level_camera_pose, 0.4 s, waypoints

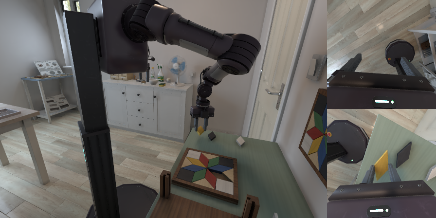R 197 380 750, 0 100 0, 99 0 11, 37. L -148 198 1223, 0 100 0, 54 0 -84, 110. Base. Camera 442, 0 34 94, 100 -1 0
R549595438500600500599500511037 L463550556500600500554500416110 B500500500

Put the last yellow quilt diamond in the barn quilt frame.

R550595404500600500582500557032 L463549555500600500554500416110
